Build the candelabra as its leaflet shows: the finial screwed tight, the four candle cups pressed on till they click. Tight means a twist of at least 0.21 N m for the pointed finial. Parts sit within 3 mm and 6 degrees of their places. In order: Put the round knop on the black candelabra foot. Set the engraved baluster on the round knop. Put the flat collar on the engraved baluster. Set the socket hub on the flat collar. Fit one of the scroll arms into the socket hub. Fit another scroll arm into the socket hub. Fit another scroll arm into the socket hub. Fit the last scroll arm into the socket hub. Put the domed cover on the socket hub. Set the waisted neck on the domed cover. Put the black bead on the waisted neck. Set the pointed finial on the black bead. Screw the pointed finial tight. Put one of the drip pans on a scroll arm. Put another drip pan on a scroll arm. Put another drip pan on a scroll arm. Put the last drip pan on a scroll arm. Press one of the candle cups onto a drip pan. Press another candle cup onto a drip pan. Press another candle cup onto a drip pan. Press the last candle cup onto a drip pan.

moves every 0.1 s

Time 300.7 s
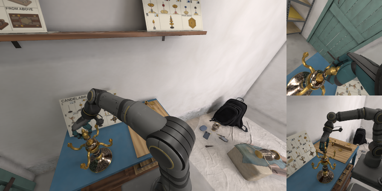C536 R429605316500600500406500466020t513522604i520555605m506556605e513553280

R500499501500521500500t502524492m499489496
R500499501500532500500t502525491m499488495
R500499501500538500500t503527490i498488496m499487495
R500499501500532501500t506530488i498486495m499485493
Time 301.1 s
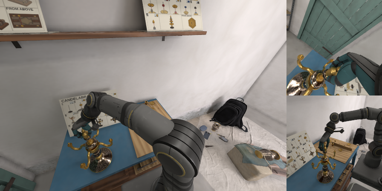C536 R429605316501600500400501491020t509523604i520554605m505556605e517552276

R500499502501521501500t508531487m499484493
Rt510531487
Rt512531486
R500499503500502500500t513531486
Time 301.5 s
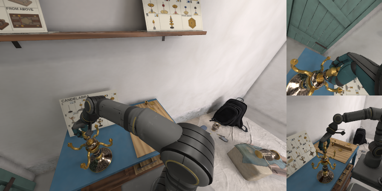C536 R429605316500600500400500509018t506523604i521553605m505556605e520551274

hold
hold
R500499502500509500500t514531486i497487495m499484492
R500499502500517500500
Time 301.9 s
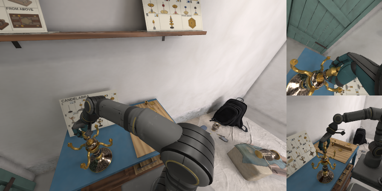C536 R429606316500600500401500510018t507523604i521553605m505556605e520552274

R500499502500525500500
R500499502500526500500t516531486i496486495m499483492
R500499502500521500500
hold
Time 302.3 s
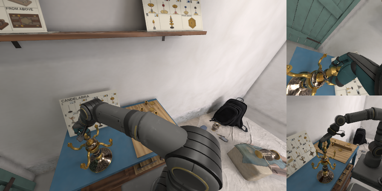C536 R429606316500600500406500534018t505524603i521553605m504556605e522551272

Rt519531486i496485494m500484493
hold
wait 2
Rt513525491i497488495m501489495
Rt506509499i499496499m501496499
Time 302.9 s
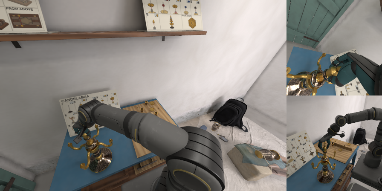C536 R429606316500600500408500538018t506524604i521553605m503555605e522551271

Rt500499500i500501500m500501500
Ri500502500
Rt501499500i500502500m499502500
Rt501498500i500502500m499502500
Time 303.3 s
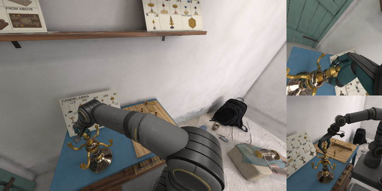C536 R429605317500600500408500539023t505521604i521556605m503557605e522551271

Rt502494500i500505500m500506500
Rt505494500i499506500m501505500
Rt506496500i499504500m502503500
Rt505499501
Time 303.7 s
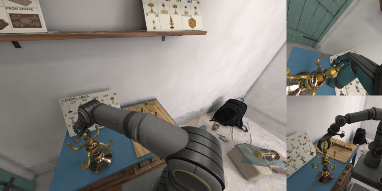C536 R429605317500600500408500539033t510516604i521561605m504562605e523551271

hold
Rt501501500m501500500
Rt501501500
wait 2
Rt500494500i500506500m500506500
hold
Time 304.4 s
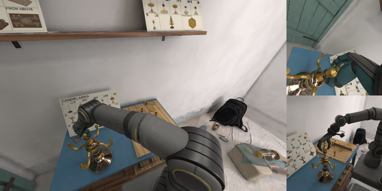C536 R429605317500600500408500539037t512515604i520564605m505564605e523551271

Rt500495500
hold
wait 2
R501492501
R501479501
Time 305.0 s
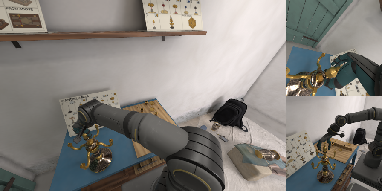C536 R429605317500600500408500539044t512511604i521567605m505568605e523551271

R501465501
R501457500
R501461500
R501474501
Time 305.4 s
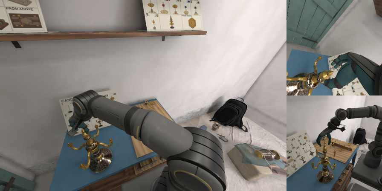C536 R429594316500600500408500539044t512511604i521567605m505568605e523551271

R501487501
hold
hold
hold
hold
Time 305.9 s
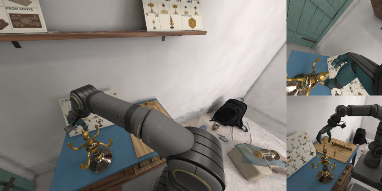C536 R429591317500600500408500539044t512511604i521567605m505568605e523551271

Rt501497501i499504501m500496499
Rt500491501i497511501m499485491
Rt500484500i495517500m499473476
Rt500482498i495517498m500473464
Rt500486498i495511497m501485469
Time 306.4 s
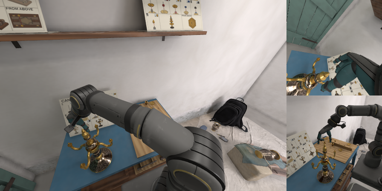C536 R429591316500600500408500539053t512497605i516584606m504542583e523551271

Rm501494480
hold
Rm500499496
R502501502t500506501i499498500
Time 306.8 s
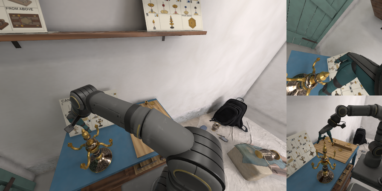C536 R429591316500600500408500539059t512489603i513585605m505536564e523551271

R515511510t500512501i499495500
R531523519t500508501
R546534528t500506500i500499499
R554539532i500502499
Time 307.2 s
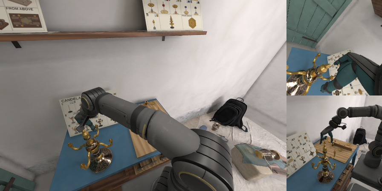C536 R436596320500600500408500539045t513499604i512577607m505536563e526551269

R556542533500501500500t500502500i500503498
R556543533t500503501i500505499
R556543533t501513501i501495501m500500498
R556543533t500501500i500503498m500501500
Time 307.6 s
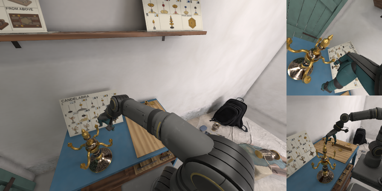C536 R453609330500600500408500539041t513503605i513578607m505536562e532552267

R556542533500501500500t500498499m500500501
R556543534i500505498m500500501
R557543534i500504498
R556543534i500504498
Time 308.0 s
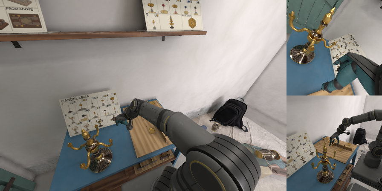C536 R470622340499600500408499540042t513502604i513577607m505537563e533552268

R556543533i500504498
R556543533500501499500t500510501i500498501m500500499
R556543533t500499500i500507498m500500499
R557542534t500498500i500504498m500500499
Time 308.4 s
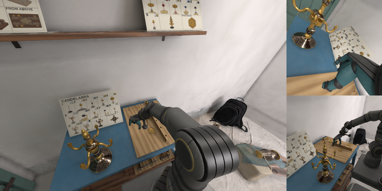C536 R487636350499600499409500541038t513506605i513577607m505537562e527552276

R557542534i500503498m500500501
R557542534i500498499m500500501
R555542533t500507500i500494501m500500501e467522560
R554541532t500499500i500498500e475527561
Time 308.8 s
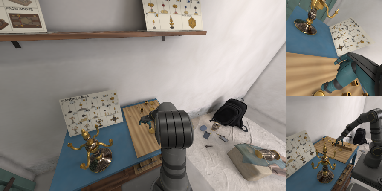C536 R504648360500600499409500541043t513502604i513578605m505537563e516555291

R548537528501501500500t500499500
R542532524
R529522516
R516513509
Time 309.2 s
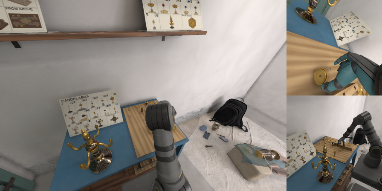C536 R518659368499600500409500542043t513502604i513577605m505537563e513563307

R506505504
hold
hold
hold
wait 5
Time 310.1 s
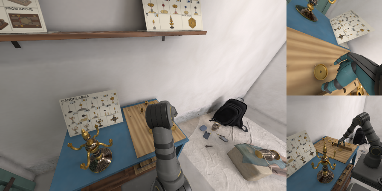C536 R519660369500600500409500542043t513501604i513577605m505537563e513565309

hold
R495510497
R491519493
R490526492
R492526493
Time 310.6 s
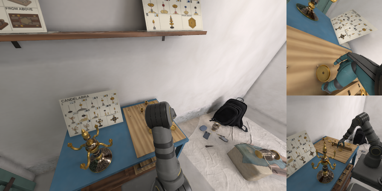C536 R517665367500600500409500542043t513501604i513577605m505537563e512565310

R496522497
R498518498
R499512499
hold
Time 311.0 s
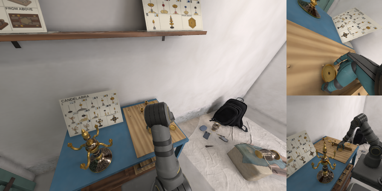C536 R516671366500600500409500542043t513501604i513577605m505537563e512568313

hold
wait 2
Rt500505500i500495500
hold
Ri500495500
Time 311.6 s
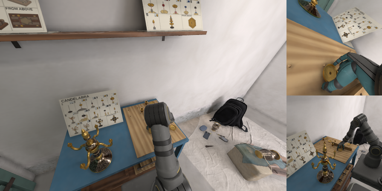C536 R516671366500600500409500542038t513504604i513574605m505537563e512568313

Rt500504500i500495500
Rt500504500i500495500
Ri500495500
Rt500504500i500495500
Rt500501500i500498500
Rt500506500i500494500m500500498
Rt501510499i501490499m500500497
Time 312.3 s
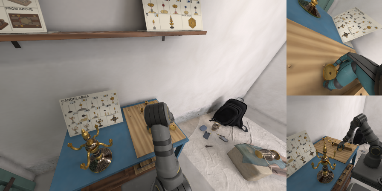C536 R516671366500600500409500542031t512508605i513568605m505537562e512568313

R499489501500498500500t501511499i501489499
R496471503500496500500t501512499i501488499m500500497
R487455498500491500500m500500497e499480473
R475451486500486500500e499475463
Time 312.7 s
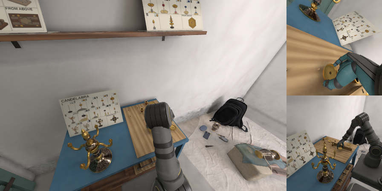C536 R514663366500600500407500537030t513509604i513567606m505537558e512565309

R465453474500481500500m500500497
R458456466500479500500
R456458464500477500500
R455458463499477500500m500500498
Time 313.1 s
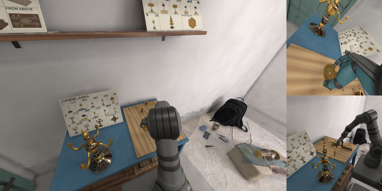C536 R502650357500600501401500516030t513509604i513567606m505537556e513557296

R454459463499477500500
R454458462499477500500
R454458462499477500500t500512499m500501498
R454458462499477500500
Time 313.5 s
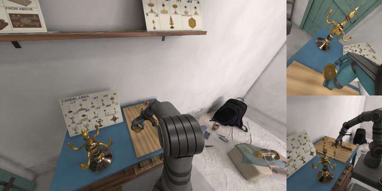C536 R487637345500600500400500492030t513509604i513567606m505537554e519553284

R454459463500477500500
R454459463500477500500
R455459463500477500500
R455459463499477500500
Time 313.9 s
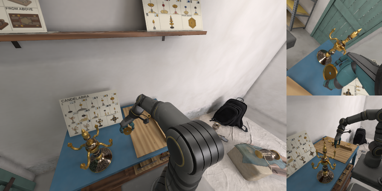C536 R473625334501600501405501468031t512509604i513567606m505538553e524552277

R455459463499478500500
R456460464499478501500
R460466467499481501500
R465477471499485501500
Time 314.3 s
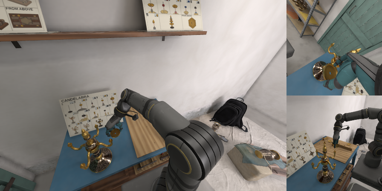C536 R460613323500600500415501448031t512509604i513567606m505538553e524552276

R474487479499490500500
R484495487500494500500
R493498494
hold
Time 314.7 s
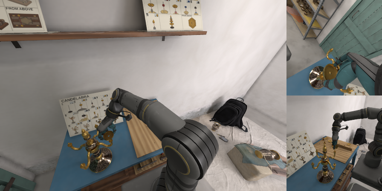C536 R454611319501600500419501442031t512509604i513567606m505538553e522552276

hold
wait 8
R501502501
R501504501
R501507501
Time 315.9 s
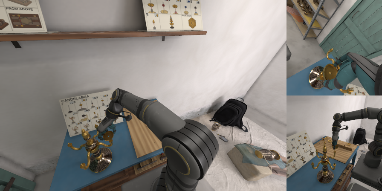C536 R454611319500600500419501442031t512509604i513567606m505538553e522552276

R501507501
R501508501
R501507501
R500507501
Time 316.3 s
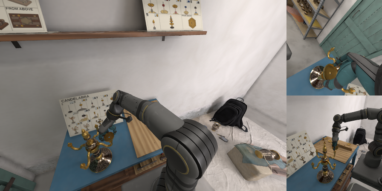C536 R455614319500600500419501442031t512509604i513567606m505538553e521552276

R500507501
R500508501
R501508501t502512499
R501507501
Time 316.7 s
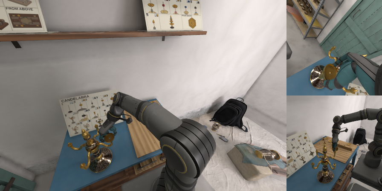C536 R454616319500600500419501442031t512509604i513567606m505538553e521552277

R501507501
R500506501
R500507501
R500507501
